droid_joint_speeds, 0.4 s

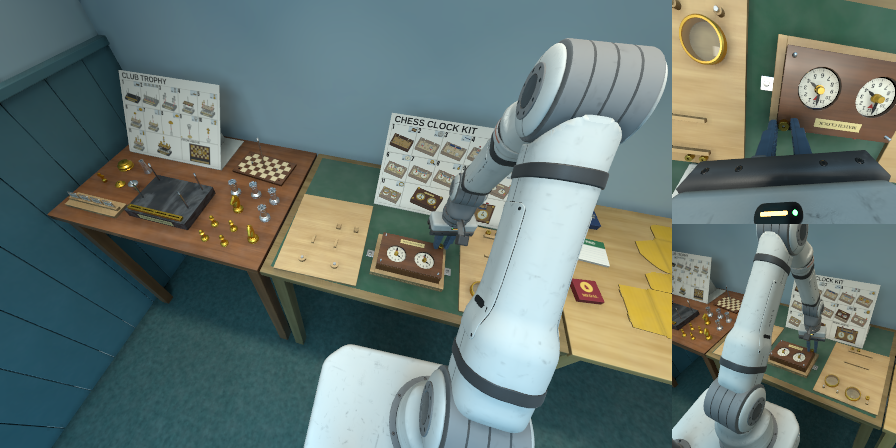R joints 4 37 118 -1 25 -13, 519 -33 65, 0 -1 -100, -17 99 -1, 19. Torso joints 520. Base. Camera -3 166 764, 60 13 -79, 21 -98 0

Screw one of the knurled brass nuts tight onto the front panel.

[0.01, 0.00, -0.01, 0.04, 0.01, -2.16, 0.83, 0.000, 0.000, 0.000, 0.000]
